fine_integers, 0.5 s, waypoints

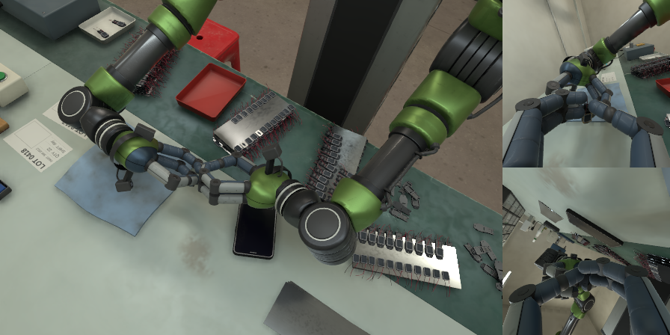R 403 -63 91, -34 88 -34, -66 -48 -58, 0, tips 0 -11 130, 12 -1 127, -12 11 132. L 396 -62 116, 29 -95 -7, -90 -25 -36, 2, tips 0 12 130, 12 -7 130, -12 -9 131. Camera 637 151 621, -49 -25 -84, -56 82 9
40315,-6255,9071,-19426,5436,8404,0,0,-1120,12961,1151,-108,12703,-1152,1103,13178,39573,-6195,11615,13257,-14288,16287,248,0,1151,13018,1152,-747,12982,-1151,-868,13082

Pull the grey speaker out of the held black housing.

40387,-6229,9033,-19430,5472,8421,0,0,-98,12348,1152,-95,12634,-1151,-267,12344,39581,-6242,11613,13241,-14243,16283,956,0,1570,13033,1152,-1168,12984,-1151,-1251,13088
